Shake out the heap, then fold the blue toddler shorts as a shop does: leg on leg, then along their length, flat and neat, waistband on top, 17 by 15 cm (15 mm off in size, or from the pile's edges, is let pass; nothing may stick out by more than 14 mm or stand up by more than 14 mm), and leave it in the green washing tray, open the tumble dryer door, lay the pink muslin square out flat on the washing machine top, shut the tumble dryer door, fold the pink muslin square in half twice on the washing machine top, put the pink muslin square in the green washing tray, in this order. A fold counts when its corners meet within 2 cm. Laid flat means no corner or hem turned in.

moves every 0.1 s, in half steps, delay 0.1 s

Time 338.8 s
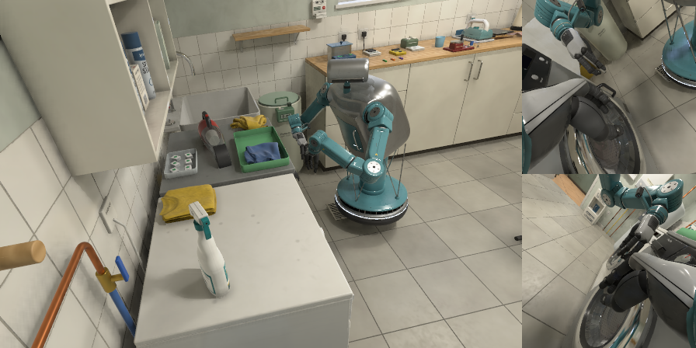C532 R538731655502598481512481403024t510526623i524564628m503566626e546722749 L545725609498599486534487407047t515484625i521422626m504422625e603702553

R509522582496512501500i499512499m501509500 L525516549497496523500
R512526589496514499500t502498501i498504499m501505500 L524520557495496525500
R512526591496514499500 L520522562495496525500
R514528591496514501500t502501500i499500499 L513526565495496525500
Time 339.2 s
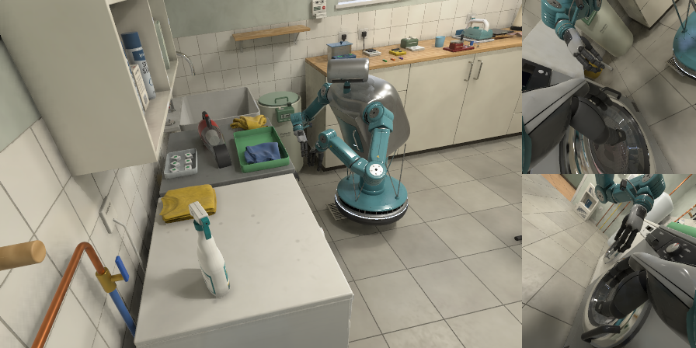C532 R540736673500597478502478403041t513518624i522574626m504575626e558717771 L549729620482597482539490408056t515488624i521418626m504418625e607707556

R516530589496514501500e579432606 L509528567496496527500
R517530584496516499500t501500500e575420595 L503530566496496527500
R519528578494516499500e565410580 L497530565495496525500
R520528572494514501500t501500501i499500500 L494530561493496523500
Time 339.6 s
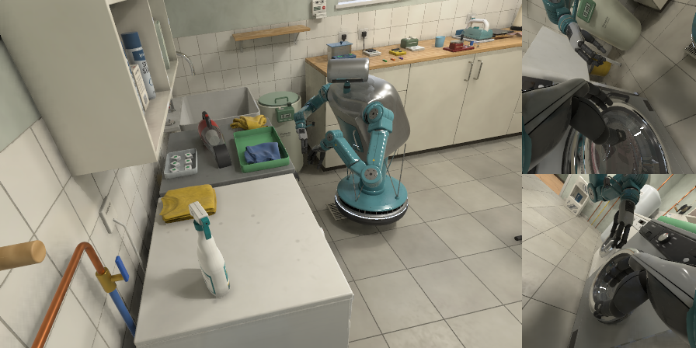C532 R543742691498596474491474404041t514519624i522574626m504575626e574700792 L550735634465591478543495410056t515488624i521418626m504418625e606717565

R521526566496512501500t501501501e541406551 L492530562493498521500
R522526560494512501500e551430533 L489532564493498521500
R522528560494514501500m500499499e583464519 L485538569491498521500
R525530563494514501500e598478509 L482544573491498521500
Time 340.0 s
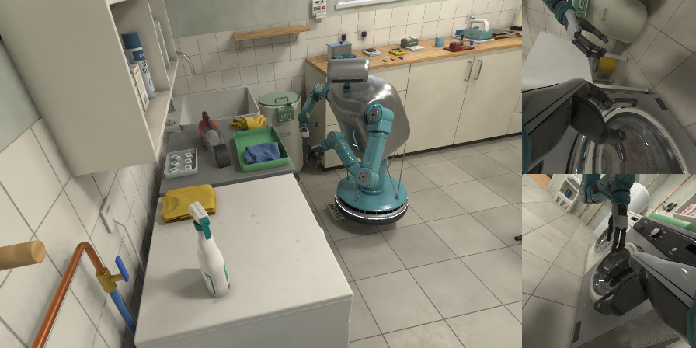C532 R547747703494595469483469407040t515519625i521574626m504575626e586686799 L547742647452583472546496411056t515488624i521418626m504418625e605726578

R529530565494514503500 L480548577491498521500
R529532565496514503500 L478550578491500521500
R529530565496514503500 L476552578491500523500
R531530562494514501500 L474554576489498526500
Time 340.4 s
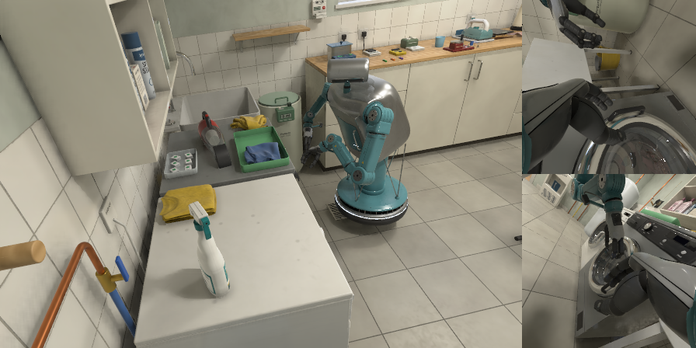C532 R553753717489594467473465410040t515520625i521574626m504574625e609684797 L542751663440573466547497412056t515489624i521418626m504418625e605733594

R530530560492516501500 L473554570489498526500e497516567
R532530558490518503500 L474552560490498528500e496510557
R534532558490520503500 L473548542489498526500
R536536560492520503500 L472542520493500519500
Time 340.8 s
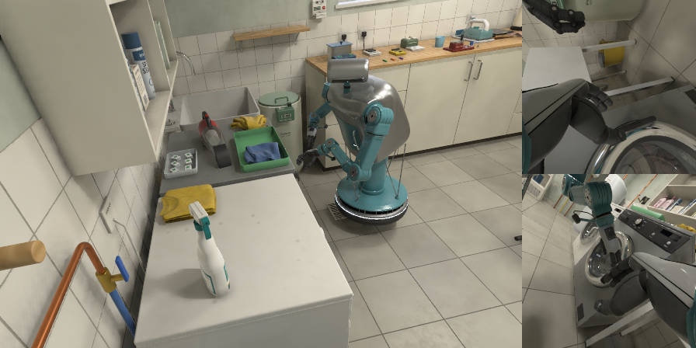C532 R559759729483591462463458417040t515520625i521574626m504574625e631687785 L536761676429557459549499413056t515489624i521418626m504417625e605735606

R538538559494520503500 L469536498497500510500
R538536553496520503500 L466532484
R534528542496520503500 L467522480
R522520525496516503500 L473514479
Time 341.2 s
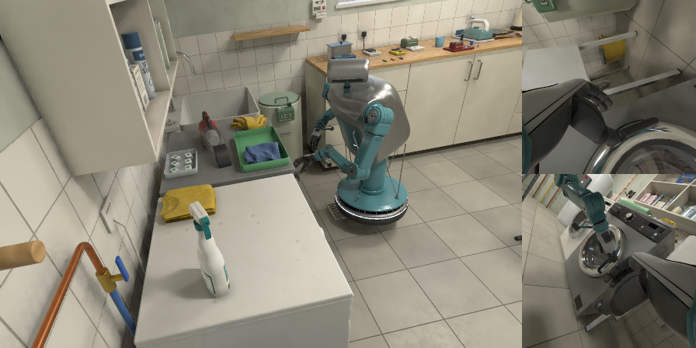C532 R567766740475589461452454425040t515520625i521574626m504574625e642690774 L529767674426553458550500413056t515489624i521418626m504417625e604735607

R512512513498510500500 L483506482
L492502489
hold
hold
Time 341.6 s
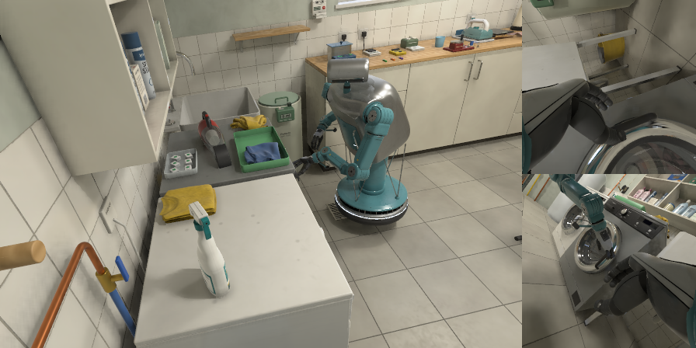C532 R568767742473588462449453428040t515520625i521574626m504574625e643691772 L527768672426553458549500413056t515489624i521418626m504417625e603734605

hold
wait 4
L496504499
L492506497
L487510494498500500500
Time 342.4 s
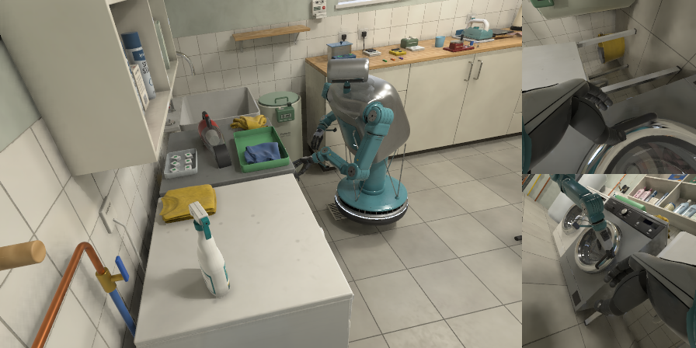C532 R568767742473588462449453428040t515520625i521574626m504574625e643691772 L526769672426553458549500413056t515489624i521418626m504417625e603734605

L483512490
L478516487
L474518485
L474518483
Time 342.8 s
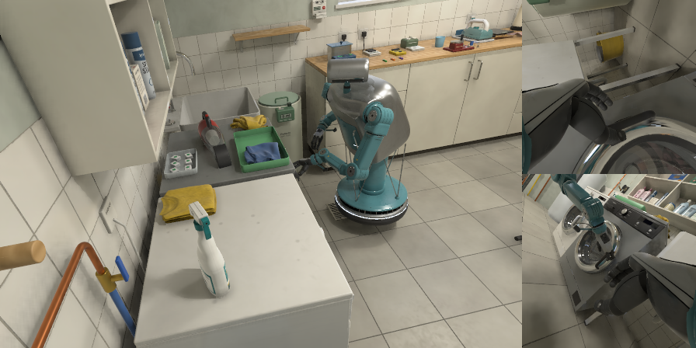C532 R568767742473588462449453428040t515520625i521574626m504574625e643691772 L523771670426553458549500413056t515489624i521418626m504417625e601734605

L474518485e483492494
L474520485
L474518485
L476516487
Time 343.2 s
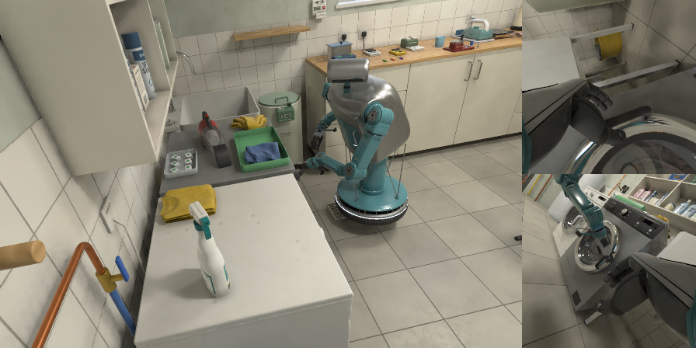C532 R568767742473588462449453428040t515520625i521574626m504574625e643691772 L517775666426553458550500413056t515489624i521418626m504417625e598732604

L480514489
L485512490
L489508493
L494504497
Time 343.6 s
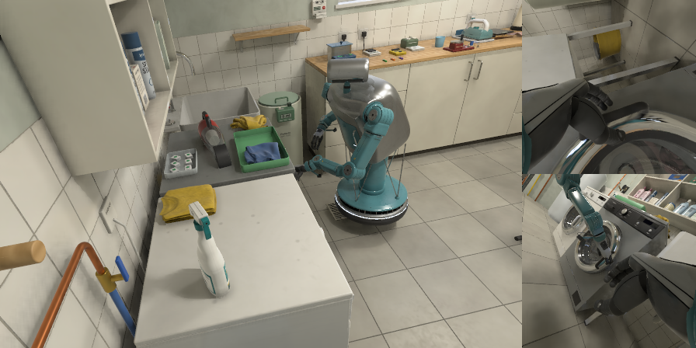C532 R568767742473588462449453428040t515520625i521574626m504574625e643691772 L513778664426553458549500413056t515489624i521418626m504417625e597732604

hold
hold
hold
Lt500494500i500504500m500505500
hold
